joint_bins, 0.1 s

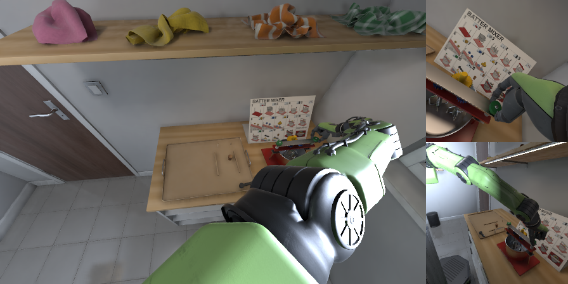R joints -52 73 26 42 101, 106 -800 191, 0 -1 -100, 81 -58 0, 5, tips 2 32 124, 27 59 125, 6 44 70, -10 41 61. Torso joints 854. Base. Head -41 53. Camera 106 -49 802, 46 -40 -80, -65 -76 0

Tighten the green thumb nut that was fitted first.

128 128 128 128 128 0 128 128 128 127 128 128 128 128 128 128 128 128 128 128 128 128 128 128
